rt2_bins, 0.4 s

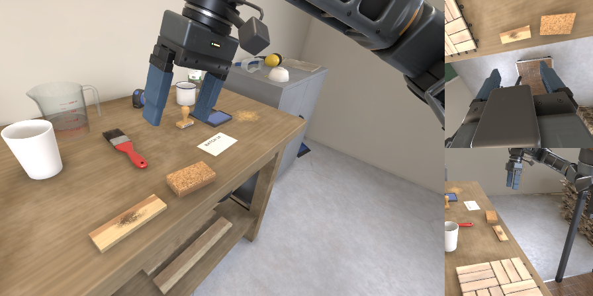R 688 -122 412, 13 24 -96, -4 -97 -25, 85. Camera 456 81 562, 48 -67 -56, -76 -64 10

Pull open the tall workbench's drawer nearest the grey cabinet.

0 122 86 101 176 103 113 52
